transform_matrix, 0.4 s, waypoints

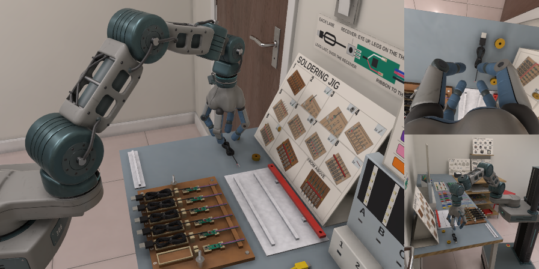R 579 313 880, -1 0 -100, 89 -45 -1, 42, tips 0 -30 158, 30 0 158, 0 30 158, -31 0 158. Base. Camera 454 -601 1459, 5 84 -53, 100 -7 -2
matrix: 0.448 0.894 -0.009 0.579 0.894 -0.448 -0.003 0.313 -0.007 -0.007 -1.000 0.880; gripper: 0.042; thumb: 0.000 -0.030 0.158; index: 0.030 0.000 0.158; middle: 0.000 0.030 0.158; ring: -0.031 0.000 0.158
base: 0.000 0.000 0.000

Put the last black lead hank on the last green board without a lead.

matrix: 0.546 0.838 0.000 0.593 0.838 -0.546 0.003 0.341 0.003 -0.002 -1.000 0.849; thumb: 0.000 -0.030 0.157; middle: 0.000 0.031 0.158
